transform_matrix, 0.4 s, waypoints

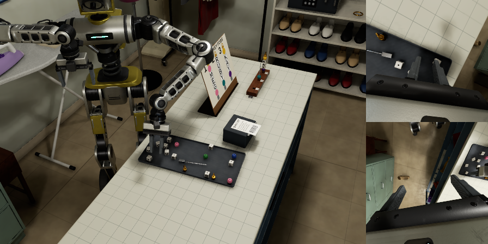R 357 -69 332, 0 0 -100, 0 100 0, 110. L 497 222 59, 42 -11 -90, -26 -96 0, 30. Base. Camera 1580 311 1113, -77 2 -64, 6 100 -4
right matrix: -1.000 0.000 0.000 0.357 0.000 1.000 0.000 -0.069 0.000 0.000 -1.000 0.332; gripper: 0.110
left matrix: 0.868 -0.263 0.421 0.497 -0.237 -0.965 -0.115 0.222 0.437 0.000 -0.900 0.059; gripper: 0.030
base: 0.000 0.000 0.000

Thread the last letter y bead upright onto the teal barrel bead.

left matrix: 0.719 -0.578 0.386 0.497 -0.512 -0.816 -0.268 0.187 0.470 -0.004 -0.883 0.050
